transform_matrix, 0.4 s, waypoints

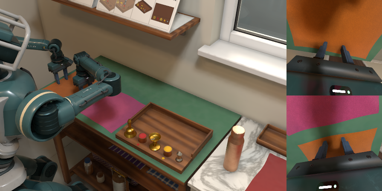R 453 47 15, 0 0 -100, -100 4 0, 45. L 460 254 13, 0 0 -100, -100 3 0, 44. Base. Camera -374 -1018 983, 62 51 -60, 63 -78 -2
right matrix: -0.038 -0.999 0.000 0.453 -0.999 0.038 0.001 0.047 -0.001 0.000 -1.000 0.015; gripper: 0.045
left matrix: -0.034 -0.999 0.001 0.460 -0.999 0.034 -0.001 0.254 0.001 -0.001 -1.000 0.013; gripper: 0.044
base: 0.000 0.000 0.000

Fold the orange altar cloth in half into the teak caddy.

right matrix: -0.038 -0.999 0.001 0.453 -0.999 0.038 0.001 0.047 -0.001 -0.001 -1.000 0.009; gripper: 0.041
left matrix: -0.034 -0.999 0.003 0.460 -0.999 0.034 -0.001 0.255 0.001 -0.003 -1.000 0.009
